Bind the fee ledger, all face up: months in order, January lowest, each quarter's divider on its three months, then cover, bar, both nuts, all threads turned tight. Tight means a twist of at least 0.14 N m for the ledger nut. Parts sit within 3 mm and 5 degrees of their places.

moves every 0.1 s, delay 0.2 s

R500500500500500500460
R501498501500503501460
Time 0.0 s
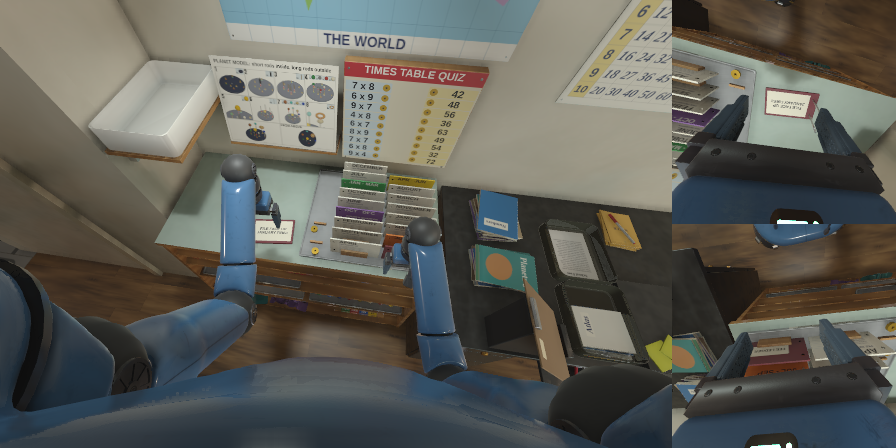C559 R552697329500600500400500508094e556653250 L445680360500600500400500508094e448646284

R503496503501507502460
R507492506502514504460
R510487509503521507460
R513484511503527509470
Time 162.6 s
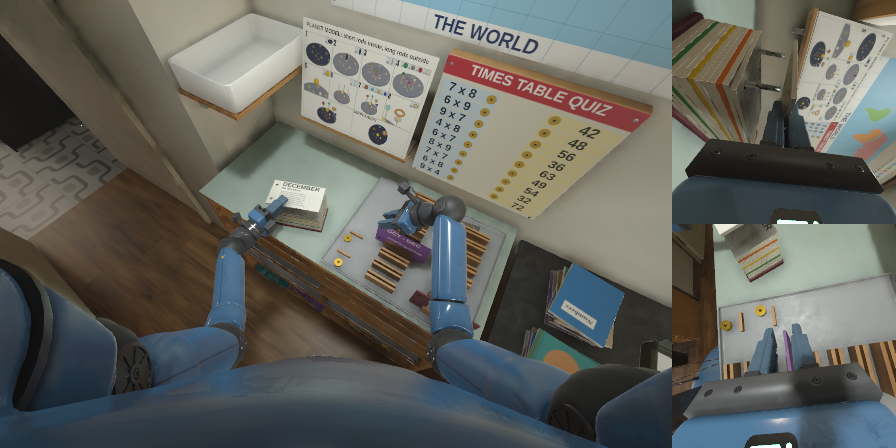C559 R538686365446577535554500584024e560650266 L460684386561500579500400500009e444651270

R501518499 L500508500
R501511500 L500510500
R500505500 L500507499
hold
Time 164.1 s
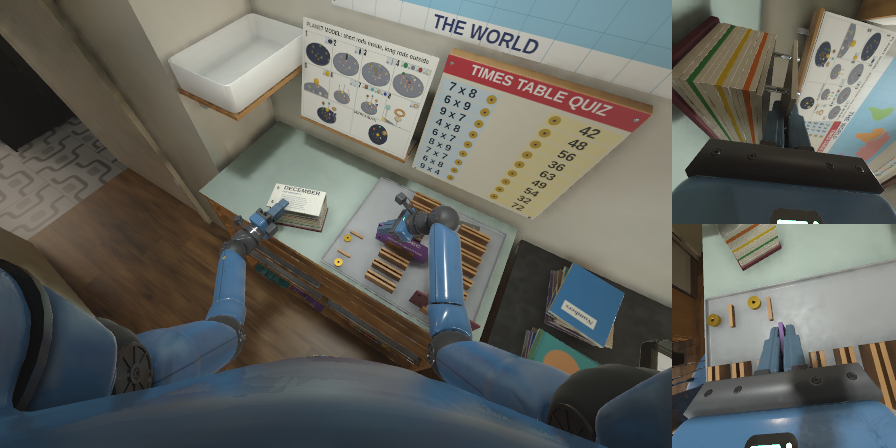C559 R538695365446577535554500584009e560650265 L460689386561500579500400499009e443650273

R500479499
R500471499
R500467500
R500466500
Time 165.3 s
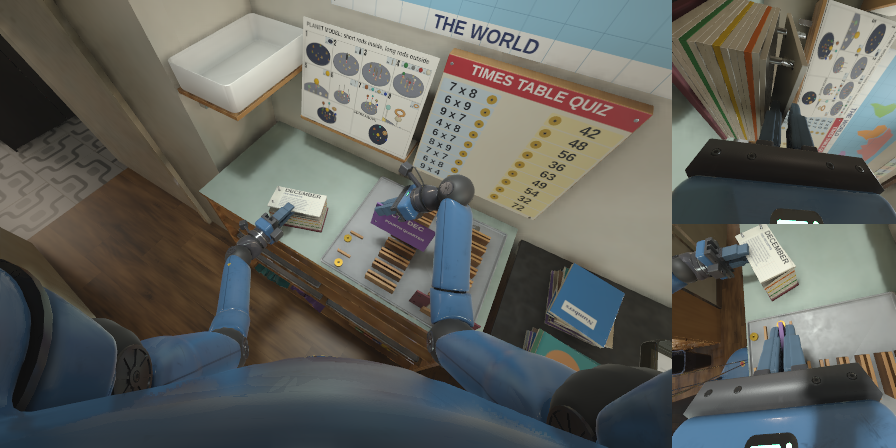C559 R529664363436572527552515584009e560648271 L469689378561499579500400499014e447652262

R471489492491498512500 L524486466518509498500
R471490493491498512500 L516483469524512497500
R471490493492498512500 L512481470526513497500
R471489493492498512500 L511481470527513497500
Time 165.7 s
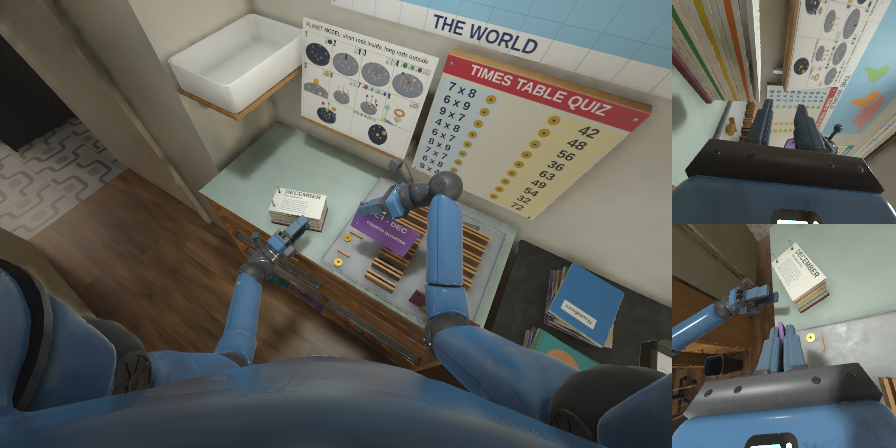C558 R518660360424563517546532583009e558647274 L479684365569482570497402479032e448653256

R471488493492498512500 L511481469527514497500
R472488493492498512500 L512481468527514497500
R474490493492498511500 L513482470525513497500
R476491494493499510500 L515482475522512498500
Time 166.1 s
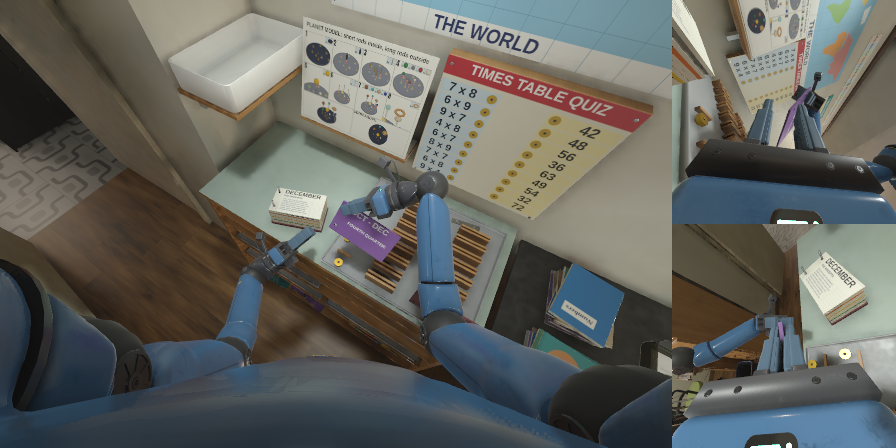C559 R505655356414550508536550579009e557647274 L484676351579456543485418444032e447652262

R481495496495499507500 L519481485515508499500
R486499498 L523481494509505499500
R492501499499500501500 L520485499
R495501499 L513490501501501500468
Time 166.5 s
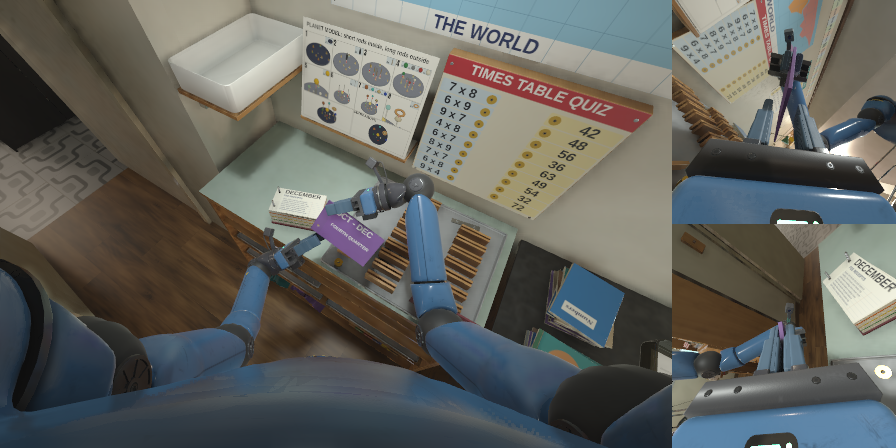C559 R495652354408539502527561574009e555646275 L492668342582445518474437427032e448651268

L506495500
hold
hold
hold
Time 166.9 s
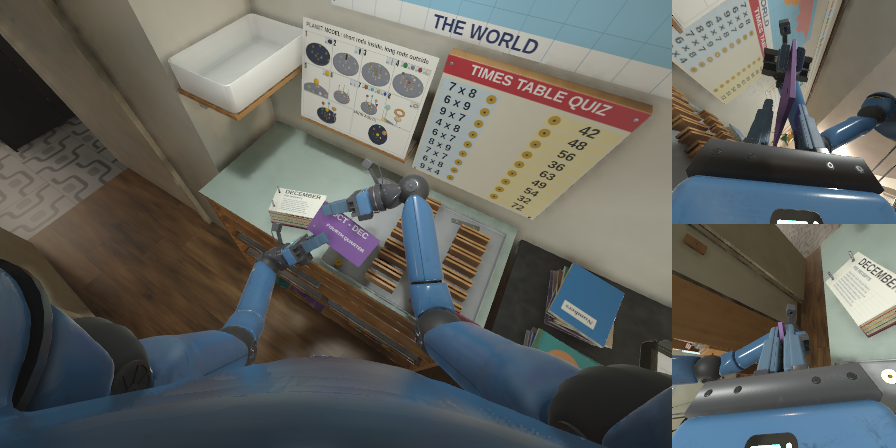C559 R493653354408539502527562574009e554646275 L497664343582445515473439426024e449651268

L500500500
hold
hold
R500499500500500500520
hold
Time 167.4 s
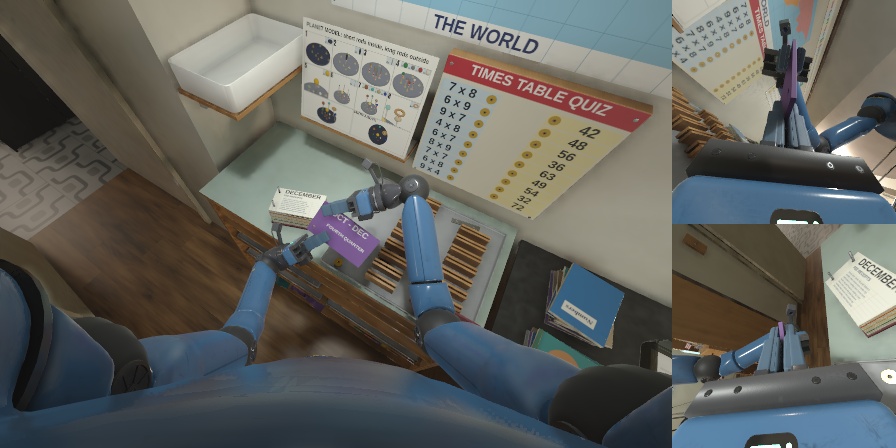C559 R493653354408538502527562574009e554646275 L497664343582445515473439426008e449651268

hold
hold
hold
hold
R501500500
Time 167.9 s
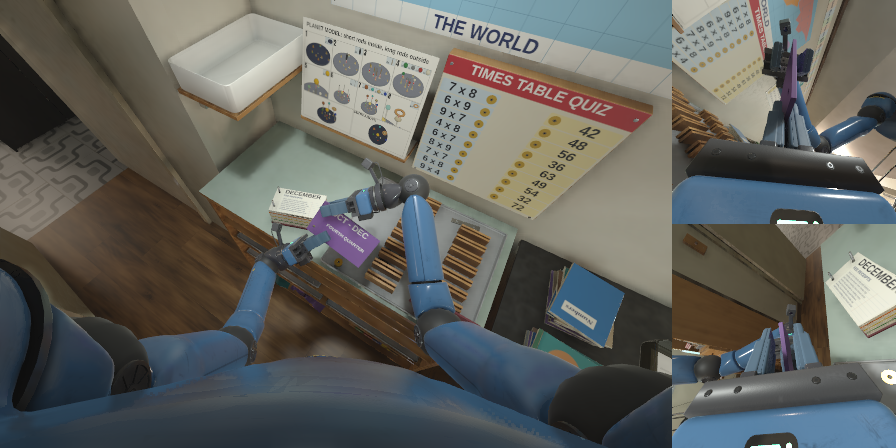C559 R493652354408539502527562574029e554646275 L497664343582445516473439426008e449651268

R505498499 L497501500
R511496499 L494503499
R520493498501500499500 L490506500499499500500
R528493495501500498500 L487509502497499500500
R535500487502500494500 L482509511493497501500
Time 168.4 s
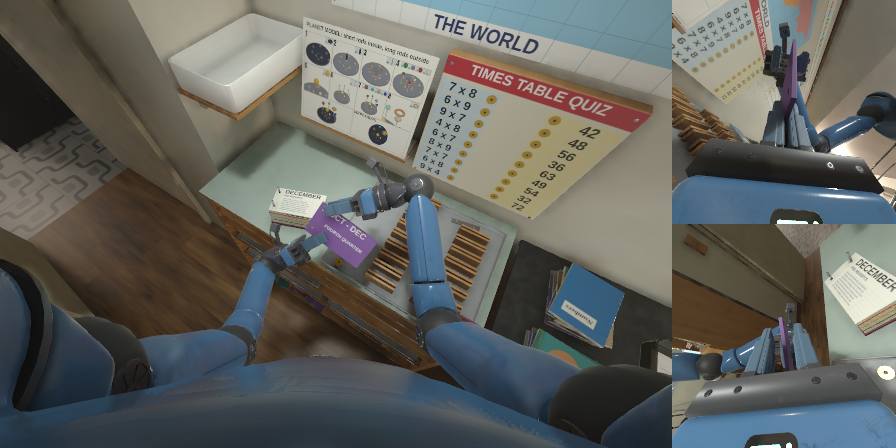C559 R498651354408539502527561574029e556646275 L494666343582445516473438426008e449651268

R539510479504500490496 L479508521488494501500
R540518471506500486500 L477508530483491502500
R541524466507500483500 L475509535479489502500
R542526464507500482500 L474508537478488502500
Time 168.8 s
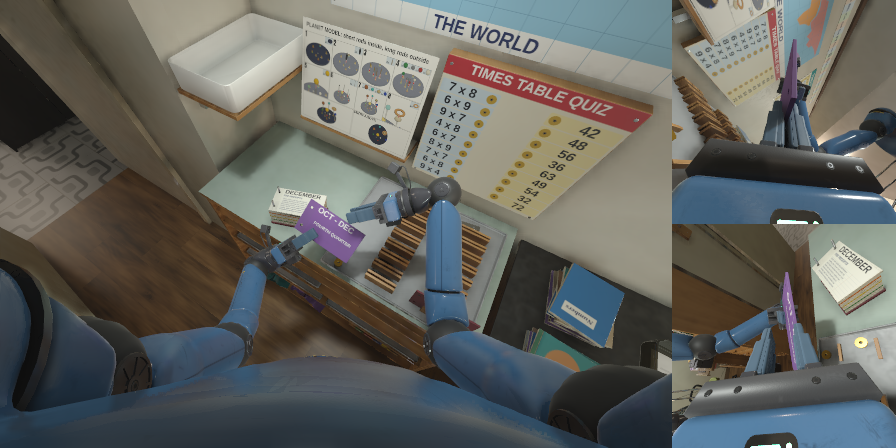C559 R515654345414551505536552578029e559649266 L485670351581451532480426436008e447651268

R543526464507500481500 L475509538478488502500
R544526465507500481500 L475510537478489502500
R544526465507500481500 L474510537477489503500
R544526465506500481500 L474510537477489503500
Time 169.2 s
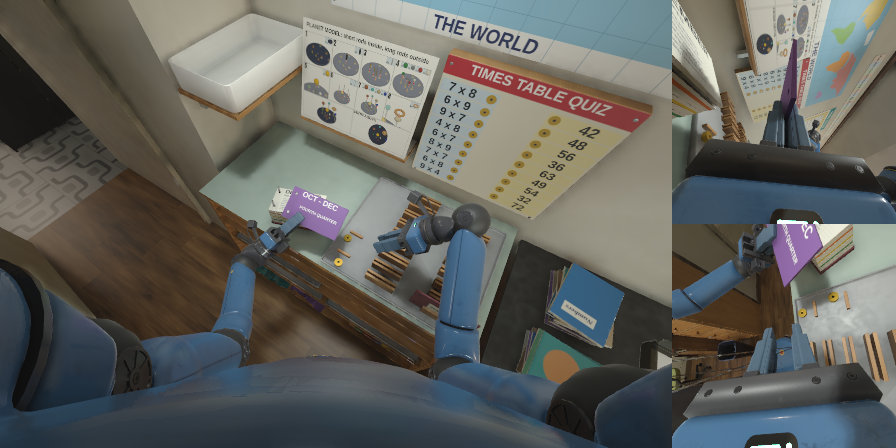C558 R532664332429570512547534582025e559652254 L475674366575466556491410458008e446652267

R543525465506500481500 L474511536478488502500
R540525468506500483500 L477511530482490502500
R535525472506500485500 L482512523486492502500
R523520481504500490500 L490510513492495501500
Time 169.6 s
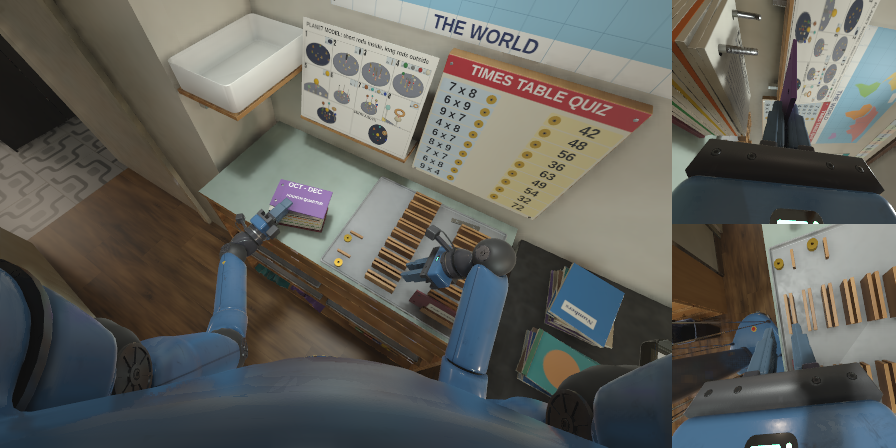C559 R551675317451584520554511584025e555653237 L464679381565491575498401489008e445652266

R512514490502500494500 L496507505497498500500
R506508497 L499504502
hold
R500500500 L501500500
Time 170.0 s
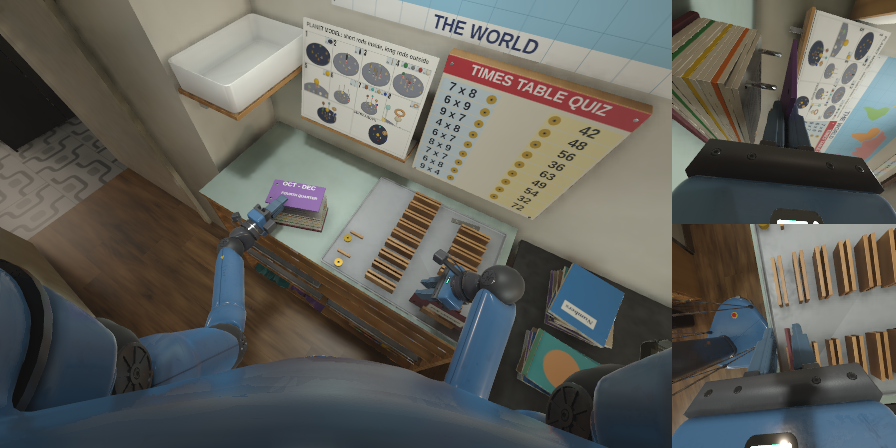C559 R560683310462589525555500584025e550652226 L460683386561499579500400500008e444651269

hold
hold
hold
hold
L500499499
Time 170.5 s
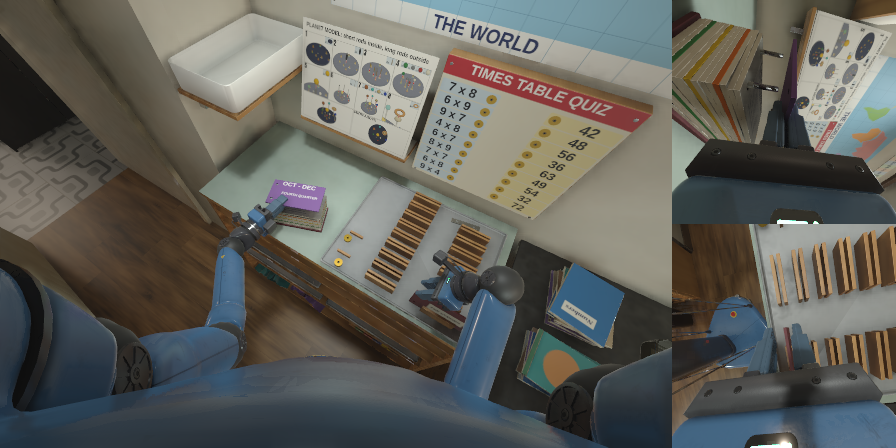C559 R560683310462589525555500584025e550652225 L460683386561499579500400499008e444651269

hold
hold
hold
R501508500 L500502500
R501518500 L500505500501500500500
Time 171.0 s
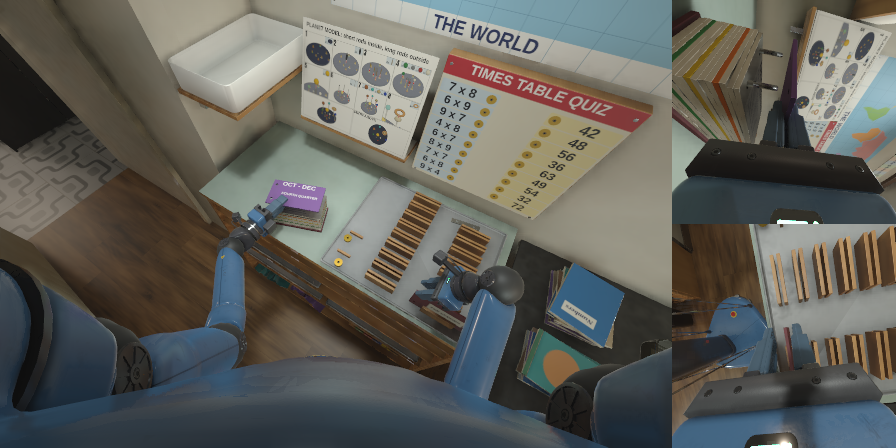C559 R560683310462589525555500584025e550652225 L460683386561499579500400500008e444651269

R501523500 L500506500
R501524500 L501506500
R501518500 L501506500
R501511499 L500507500
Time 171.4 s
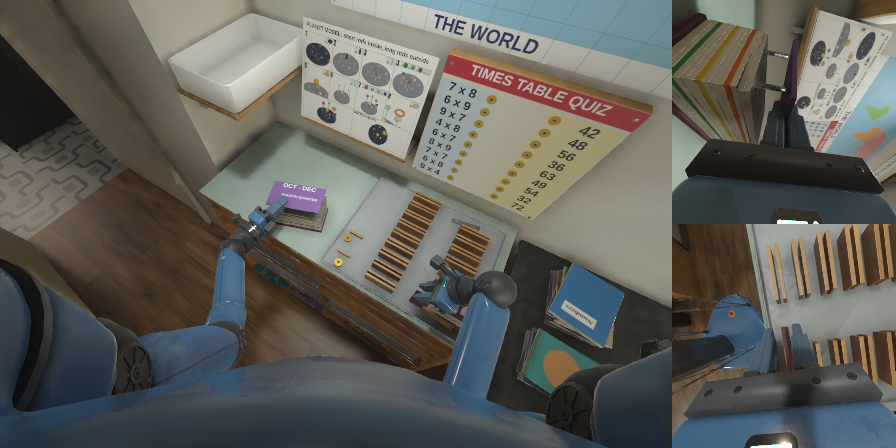C559 R560691310462589525555500584025e549651224 L460685386561499579500400499008e444651270

R500505500 L500505500
hold
hold
R500500499500500500476
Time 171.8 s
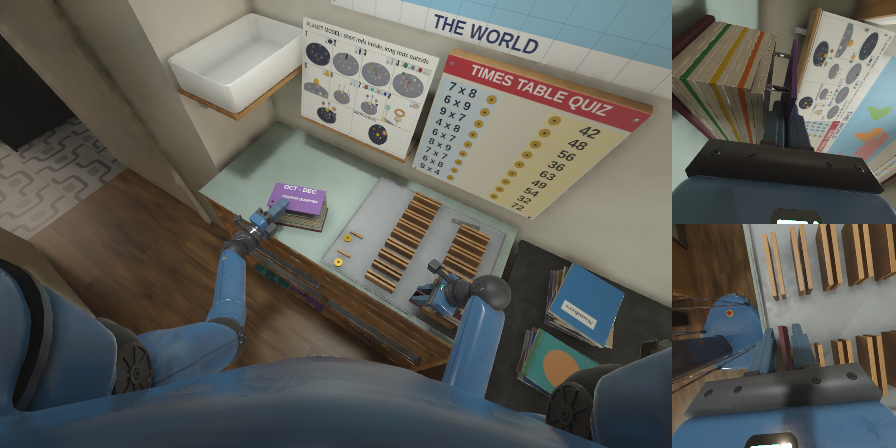C559 R560695310462589525555500584025e549651224 L460688386561499579500400499008e443650272

hold
hold
R500499500
hold
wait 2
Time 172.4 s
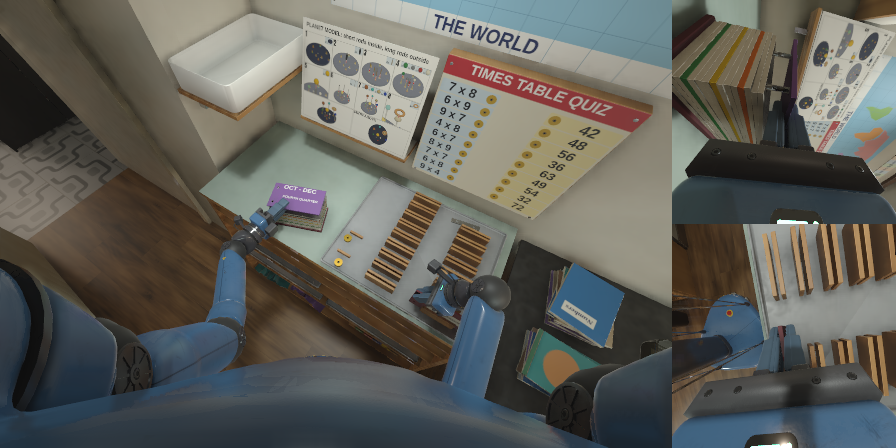C559 R560695310462589525555500584009e549651224 L460688386561499579500400499008e443650272

hold
R500495500500500499500 L500500500500501500510
R500489499501500499500 L500500500500500500505
R499482499502500499500
R499476498503500498500 L500499499500500500500
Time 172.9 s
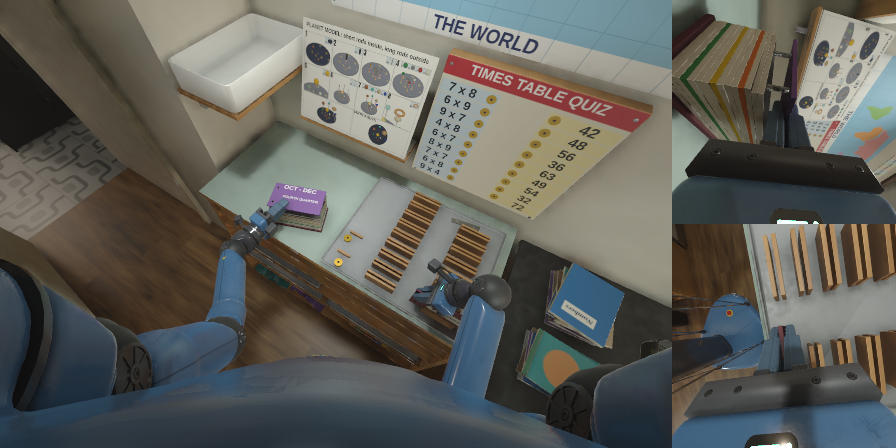C559 R560693310462589525555499584009e549651223 L460688386561499579500400499008e443650272

R498473497504500497500
R497472496505500496500
R496468497507499496500
R494466499508499497500 L500500500
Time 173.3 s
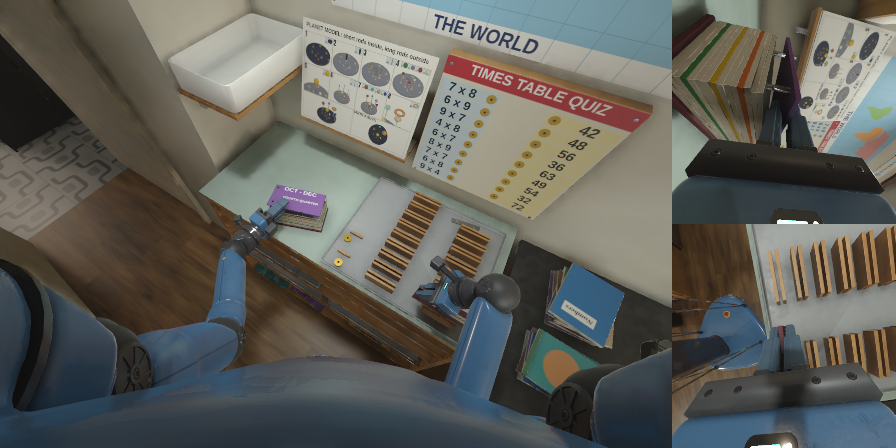C559 R560683309466589530555493583009e548651221 L460687386561499579500400499014e443650272

R489473509505500501500 L503500497
R482484521501499506500 L509499491
R474495534497498512500 L522500480
R468502541494498516500 L532499471501501500519
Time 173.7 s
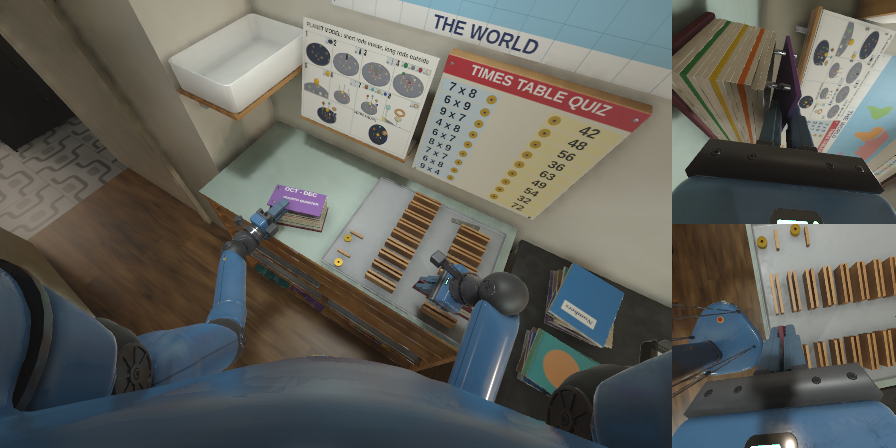C558 R556671311466586537554485583009e548650219 L461688385561499579500400499014e444650272

R464501542492497517500 L534496465506503499500
R460497540491497517500 L531492463511506499500
R457493538490497516500 L523488465518509498500
R456489536489497515500 L515485468524512497500
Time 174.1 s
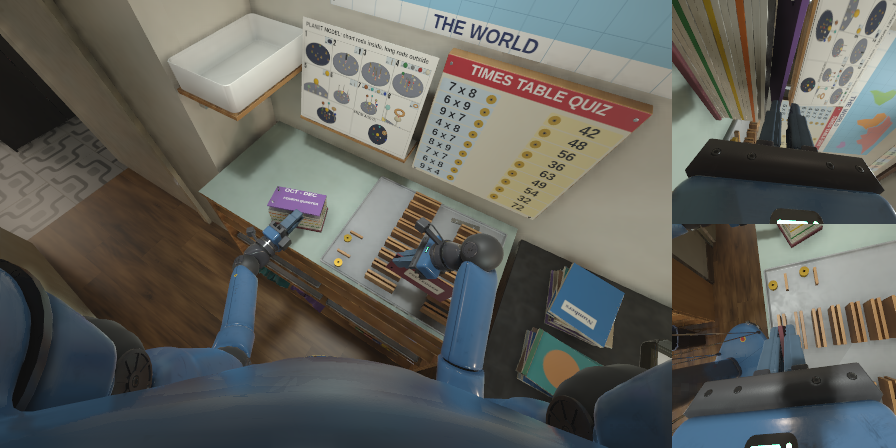C559 R538670331443578526551509585009e557653243 L476686370564492576499400491013e448653255

R455485532487496514500 L511484470526513497500
R454482529486496514500 L510483470527514497500
R453479525486496512500 L510483469527514497500
R454476522486496511500 L511483468527514497500
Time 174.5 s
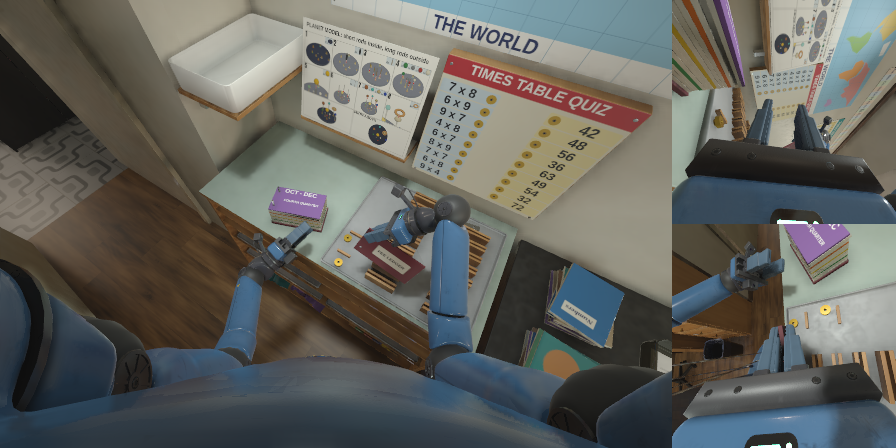C559 R518664345426567508541536584009e558650264 L482679356576465555490411456033e448653260

R456475517487496510500 L512483470525513497500
R460477513488496508500 L514483474522512498500
R470486508491498505500 L519482484515508499500
R481495504495499503500 L522482494508505499500
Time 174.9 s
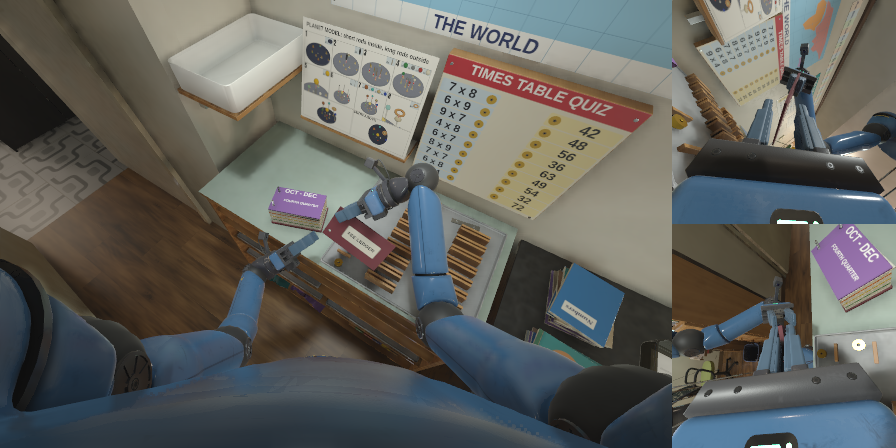C559 R501655352418557492531555578009e555645278 L487673344581448527478430432033e447651268

R490500500 L519486498
R496501499 L513490500501500500490
L507495501500500500500
hold
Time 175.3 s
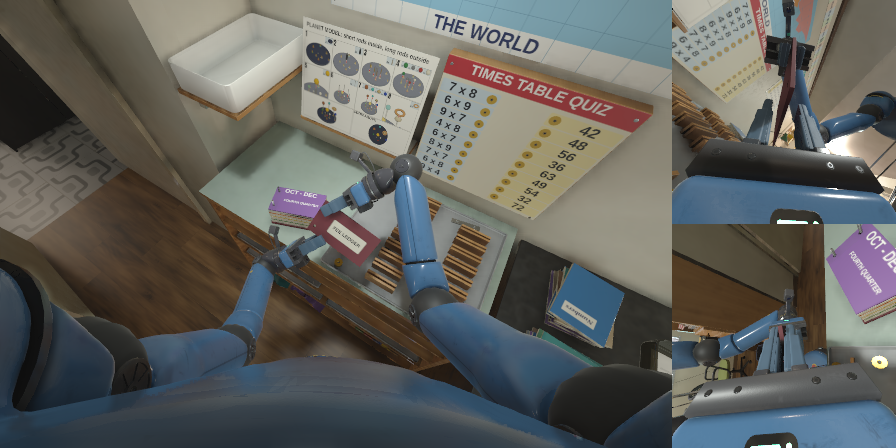C559 R493653354416553487527561574009e551642285 L496666342582445516473439426033e449651268

hold
R500500500 L499500500500500500478
hold
hold
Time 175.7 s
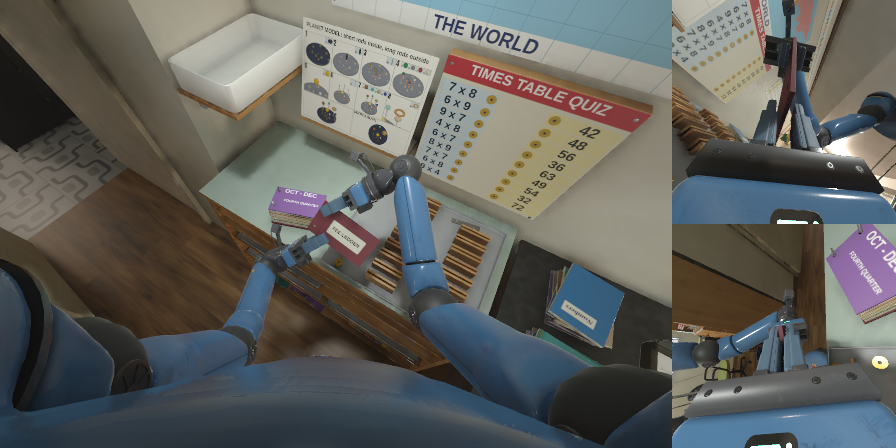C559 R493653354416553487527561574009e552642284 L496665342582445516473439426009e449651268

hold
hold
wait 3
L500500500
hold
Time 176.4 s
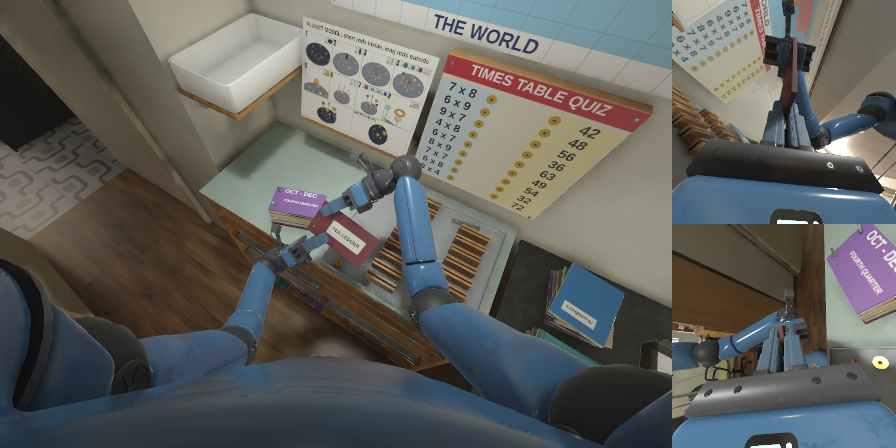C559 R493653354416553487527561574009e552642284 L496666342582445515473439426009e449651268

hold
R500500500500500500519
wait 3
L500500500
hold
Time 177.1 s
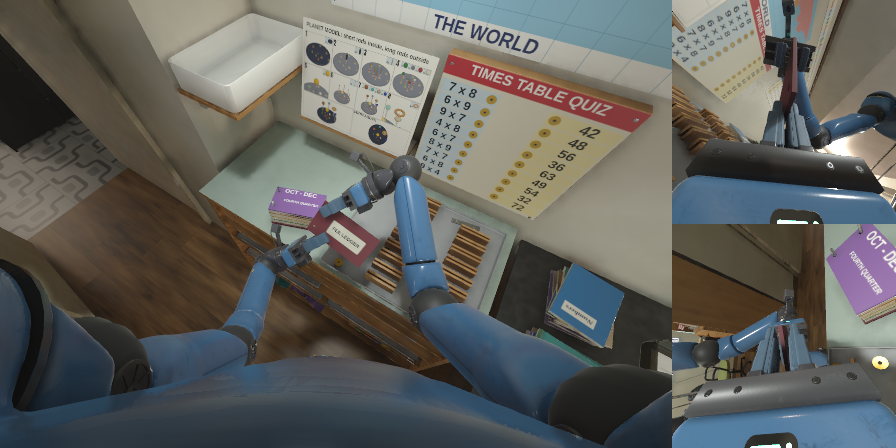C559 R493654354416553487527561574026e552642284 L496666342582445515473439426009e449651268

R503497500 L498500500
R508494501 L496502499
R519492503501501499500 L492505500499499500500
R532492507501502498500 L487507503497498500500
R544497511502505497500 L484507508494497500500
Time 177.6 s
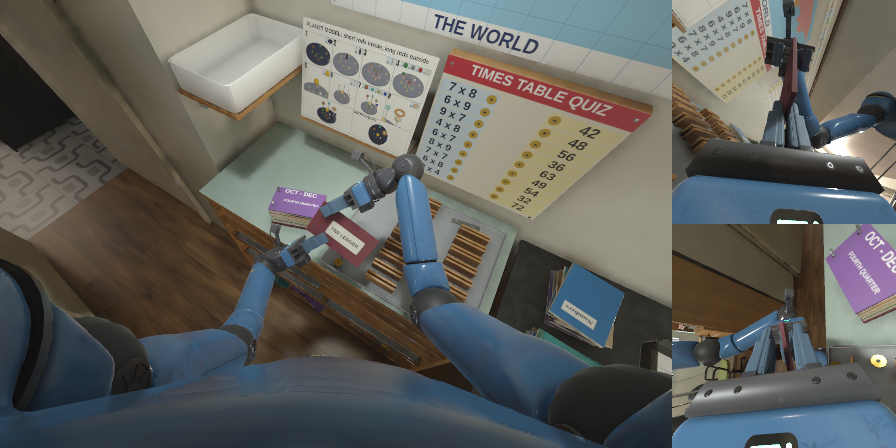C559 R496652354416553487527561574028e553642285 L495667342582445516473438426009e449651269

R553506515505508494500 L484506515491496501500
R559514516506510492500 L484505520489494501500
R561517514505510491500 L484505522487493501500
R562518511505510491500 L485505522486493501500
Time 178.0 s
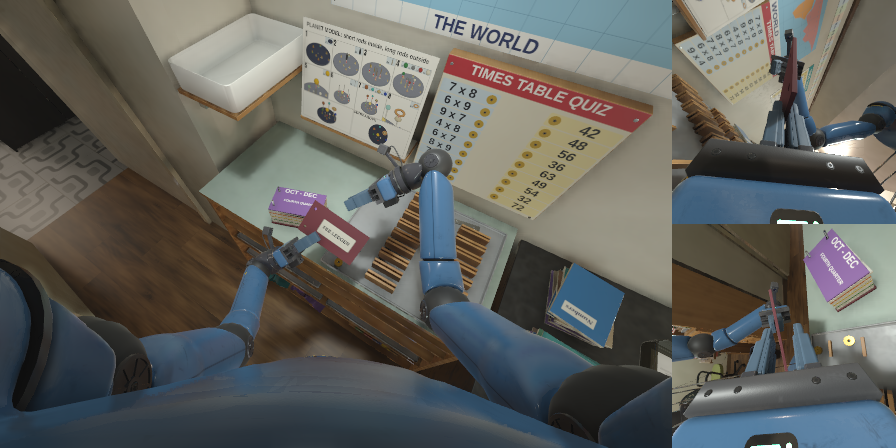C559 R516653360419559498538555574028e560642284 L488670347581448526478430432009e447651269

R563517508505510490500 L485504522487493502500
R564517504504510490500 L484505522487493502500
R563516500503510490500 L484505522487493501500
R563516496502510490500 L484505522487493501500
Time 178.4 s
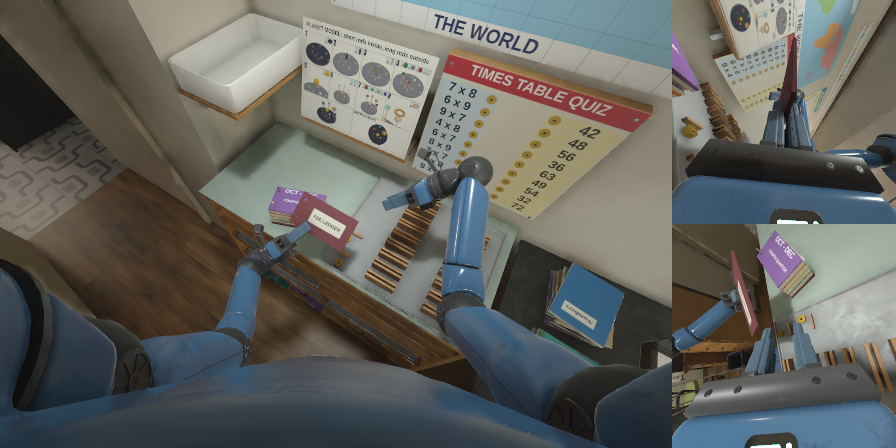C559 R544660364429569515556543571028e568643281 L481672357579457544486417445009e446652266

R564515492502510489500 L484505522487493501500
R563515488501509489500 L484506522486493501500
R562514484500509489500 L484506522486493501500
R561514480500509489500 L484505521487493501500
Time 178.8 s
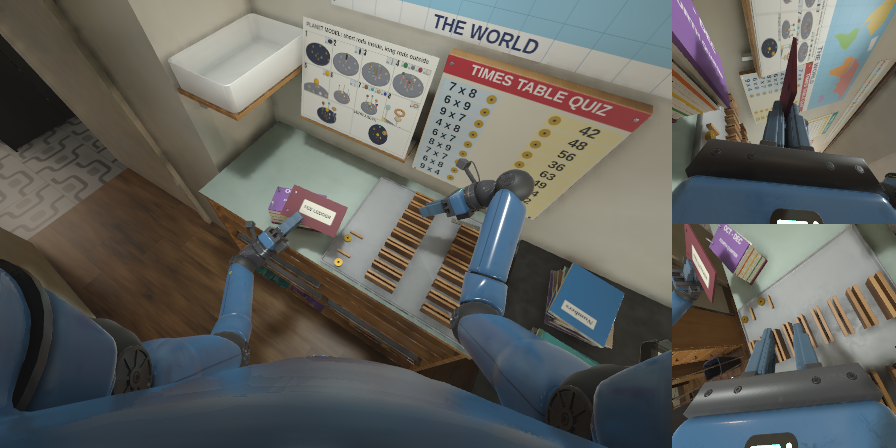C559 R573667362444578527572531562028e574644276 L474675367574469560492408462009e446652265

R560514477499508490500 L484505521487494502500
R558513473498508490500 L484506521487494502500
R557512469497508490500 L483506521487493501500
R553512468497508490500 L485507519488493501500
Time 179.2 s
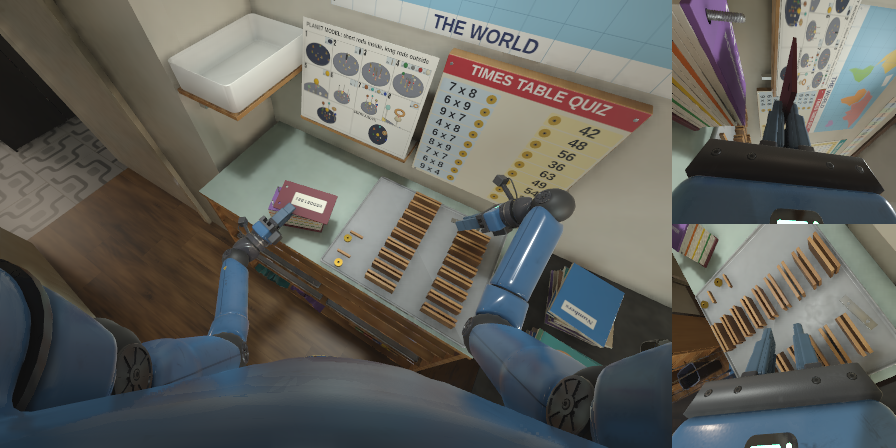C559 R600674353460586532583519552028e579645270 L466677377568485571497402482009e445652265

R547513469497507491500 L488509515490495501500
R535513475498505493500 L491509510494496501500
R520511486498503496500 L496508505497498500500
R509508494 L499505501
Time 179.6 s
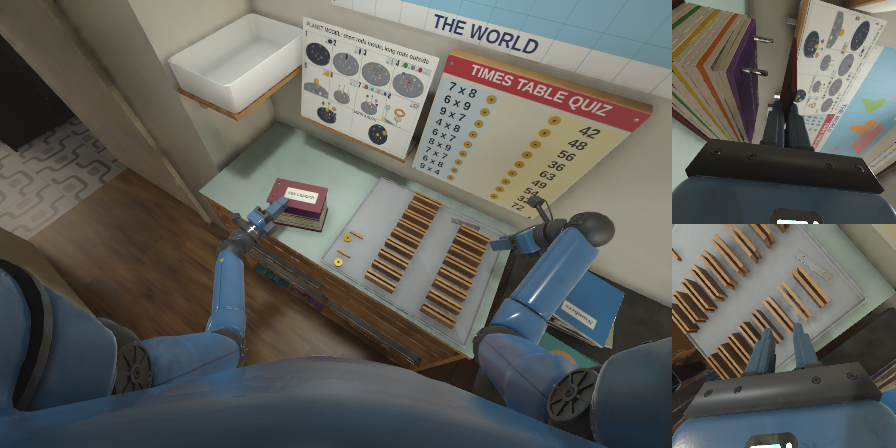C559 R622679339476591532591510541028e582646265 L460681384562498579500400498009e444651267

L500502500
hold
hold
hold
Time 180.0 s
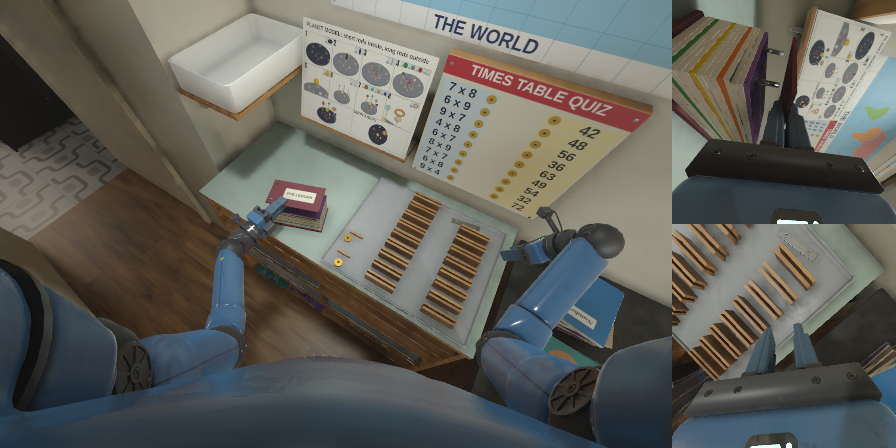C559 R626682337478592532591508540028e582646264 L460683385561500579500400500009e444651268

hold
R500500500 L500501500501500500500
L499504500502500500500
L499505500
L500505499
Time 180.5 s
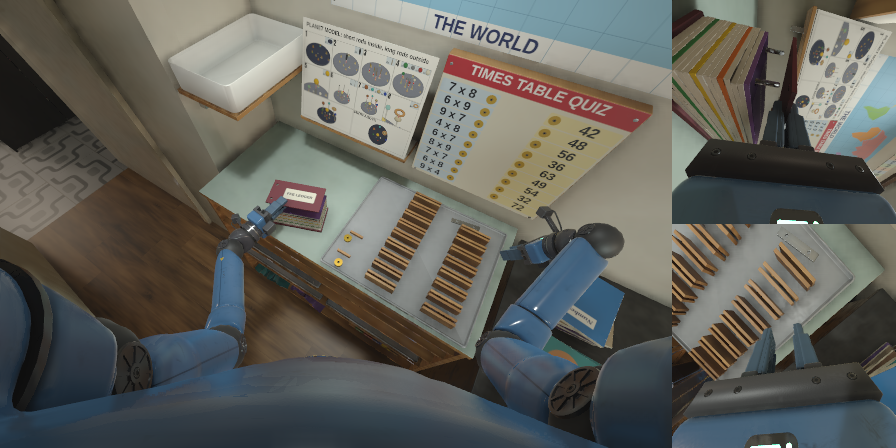C559 R626682337478592532591508540028e582646265 L460684385561499579500400499009e444651269

L500506499
L500506500
L500504500
hold
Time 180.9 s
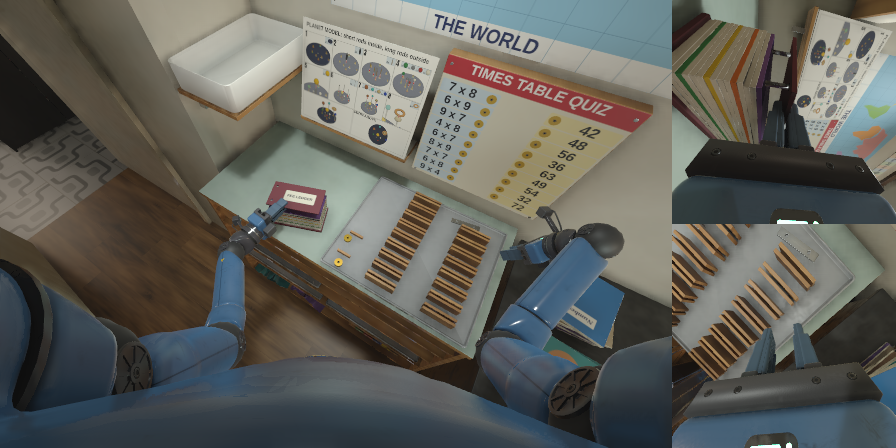C559 R626682337478592532591508540028e582646265 L460686385561498579500400498009e444651270

hold
hold
L500499500500500499510
L500499500500499499505
hold
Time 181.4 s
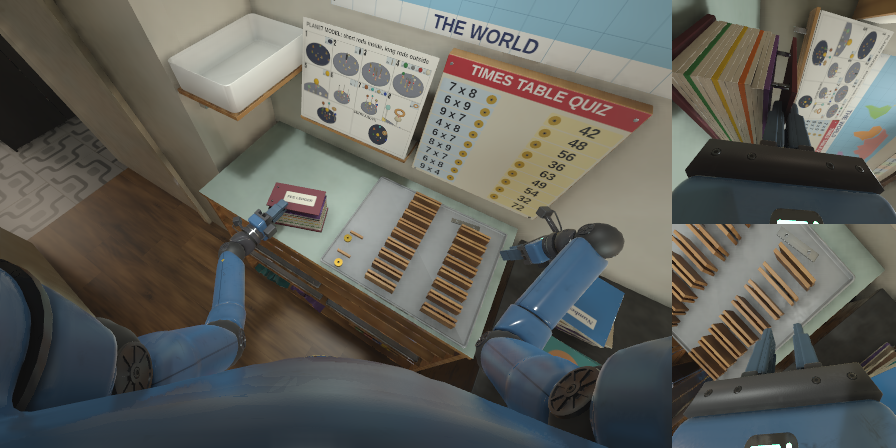C559 R626682337478592532591508540028e582646265 L460687385561498579500400498009e443651270

hold
hold
R500500500
hold
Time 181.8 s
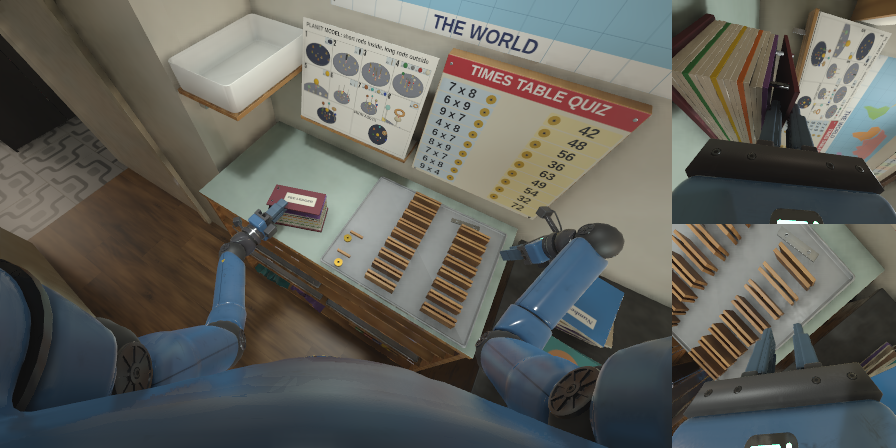C558 R626682337478592532591508540028e582646265 L460687385560498580499400498013e443651270

L501501499
L504501497
L510500492
L523500481
L533498472
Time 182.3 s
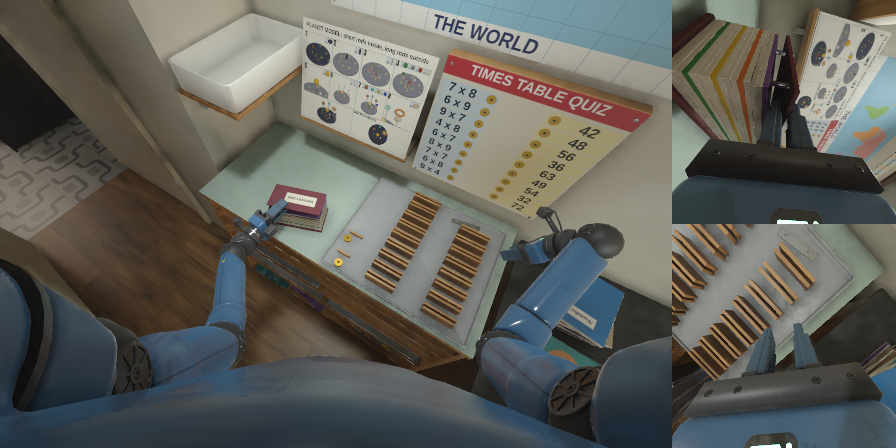C559 R626682337478592532591508540028e582646265 L461687384560498580499400498013e445651268

L531491472
L522485477500499500500
L506484485499498500500
L492487491499497500500
